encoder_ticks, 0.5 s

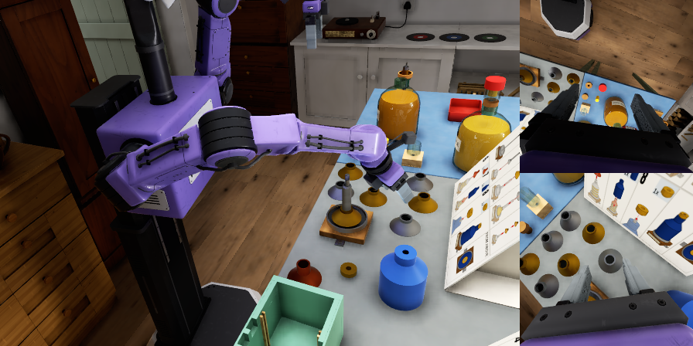R joints 121 7 47 80 115 37 2, 621 44 136, 38 37 -84, 69 -72 -1, 57. L joints 167 -14 -57 98 51 -104 -24, 341 478 385, 0 0 -100, 0 100 0, 94. Torso joints 694. Base. Camera 594 -819 768, -30 78 -55, 95 29 -11
3423,2129,2588,2958,3357,2470,2076,57,3949,1890,1402,3164,2631,860,1772,94,694,0,0,2048

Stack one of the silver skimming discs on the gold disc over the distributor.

3278,2046,2590,2786,3344,2454,2049,57,3949,1890,1402,3163,2631,859,1773,94,694,0,0,2048
